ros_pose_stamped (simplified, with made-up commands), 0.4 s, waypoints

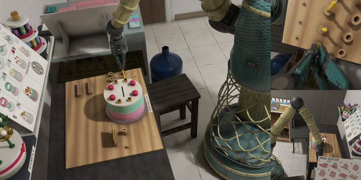R 469 -606 69, 1 0 -100, 76 -65 0, 6. Camera 1337 366 1104, -50 -52 -69, -64 76 -11
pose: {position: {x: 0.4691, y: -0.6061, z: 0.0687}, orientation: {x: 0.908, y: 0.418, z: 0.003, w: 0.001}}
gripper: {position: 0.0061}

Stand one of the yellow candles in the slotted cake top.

pose: {position: {x: 0.5234, y: -0.5570, z: 0.1949}, orientation: {x: 0.908, y: 0.419, z: 0.003, w: 0.002}}
gripper: {position: 0.0002}
